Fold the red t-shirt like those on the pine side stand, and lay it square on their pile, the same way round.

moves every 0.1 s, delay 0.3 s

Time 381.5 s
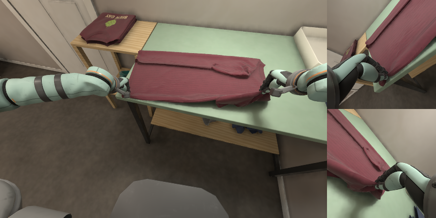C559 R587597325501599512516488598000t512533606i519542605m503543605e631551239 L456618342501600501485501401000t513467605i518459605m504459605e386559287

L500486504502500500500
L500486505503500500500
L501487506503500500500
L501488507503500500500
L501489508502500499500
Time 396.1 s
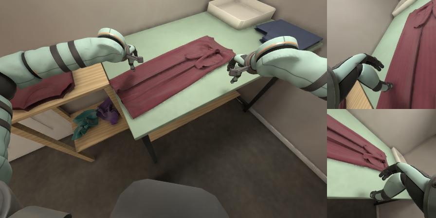C559 R561597344501599511505489599045t513510604i518568605m503568605e617561265 L465599367501599515496515401045t513490604i518432605m504432605e399555299

R456501488498494500500 L487500499498494501500
R455500488498494500500 L488500499498494500500
R454500487498494500500 L487500498499493500500
R454501487498494500500 L487500498499493500500
R454501487499494500500 L487499498499494500500
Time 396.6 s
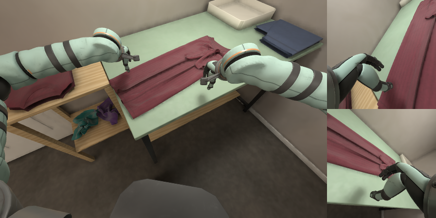C559 R537598338500600508495492600045t513510604i518568605m503568605e607563275 L458600367499599512508512401045t513490604i518432605m504432605e397554297

R455500487499495500500 L487499498499494500500
R456501487498495500500 L488500498498493500500
R457501488498494501500 L488500498498493500500
R459501489499494501500 L488500498499494500500
R460500488499495500500 L488500498499494500500
